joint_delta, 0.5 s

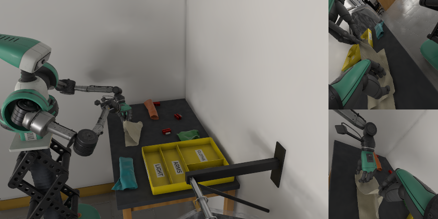R joints 63 25 -77 104 38 -50 34, 466 117 158, 17 20 -97, 63 73 26, 0, tips 14 40 125, 21 52 126, 4 52 126, -13 47 122, -28 49 109. L joints 27 51 -32 91 88 -68 -70, 462 242 46, 11 0 -99, -14 99 -1, 31, tips 15 -24 124, 21 -70 125, 4 -70 125, -12 -70 122, -27 -72 109. Torso joints 344. Base. Camera 407 -1528 1069, 16 87 -47, 98 -19 -3

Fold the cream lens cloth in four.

Rt502521492i499489495m500493496l500500500 L497493496490496506493500t500499500i500500500m500501501r500500500l500499500 B500500500
